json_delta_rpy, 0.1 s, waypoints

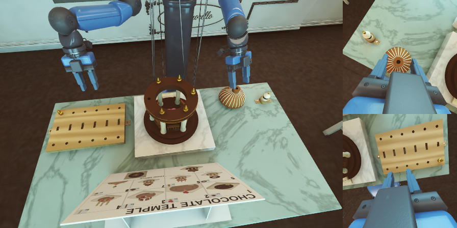R 428 -338 151, 33 7 -94, 17 -99 -1, 36. L 334 276 101, 46 26 -85, 49 -87 0, 63. Base. Camera 846 -6 635, -53 -2 -85, -4 100 1

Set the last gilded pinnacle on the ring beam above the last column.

{"right": {"position": {"x": 10.6, "y": -67.2, "z": -31.7}, "rotation": {"roll": 0.0, "pitch": -1.8, "yaw": 0.0}}, "left": {"position": {"x": -0.3, "y": 0.1, "z": -0.4}}, "base": {"forward": 0.3, "left": 0.4, "turn_left": 0.0}}
